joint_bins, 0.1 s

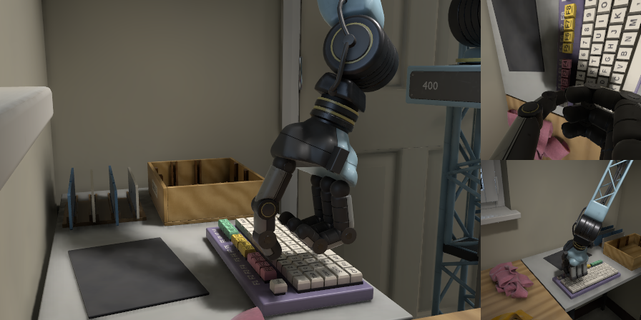R joints 18 49 36 126 -113 37 -53, 669 80 71, 41 -12 -90, -87 25 -43, 0, tips 0 0 175, 30 14 132, 0 14 132, -30 14 132. Torso joints 534. Base. Camera 1053 587 306, -53 -82 -18, -84 54 0

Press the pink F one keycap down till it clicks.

128 130 127 127 125 129 130 0 128 128 128 128 128 128 128 128 128 128 128 128 128 128 128 128
